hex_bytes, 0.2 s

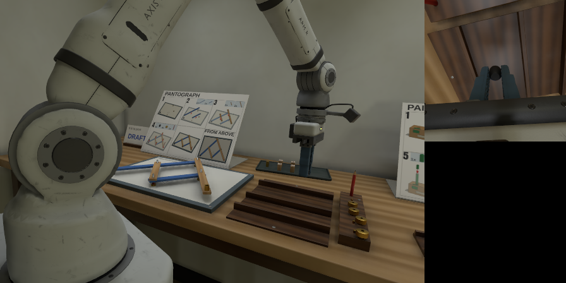R 240 172 603, 1 100 -1, -57 0 -82, 17. Camera 1038, 1 18 98, 100 -5 0

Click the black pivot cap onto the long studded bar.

5639097FB7FB7FD566FFF
